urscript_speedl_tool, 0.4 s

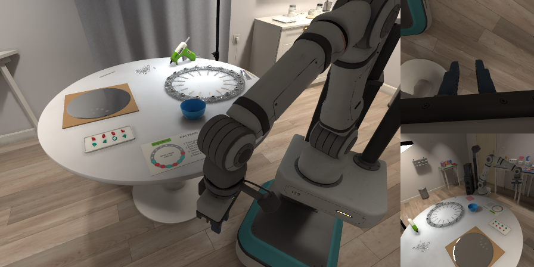R 33 444 258, -1 100 0, -54 0 -84, 24. Base. Camera 557, -1 62 79, 100 2 0

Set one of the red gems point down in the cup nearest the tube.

speedl(in_tool([0.000, 0.000, 0.000, 0.00, 0.00, 0.00]), a=5)
rq_move(199)
set_base([0.217, -0.003, -0.486])
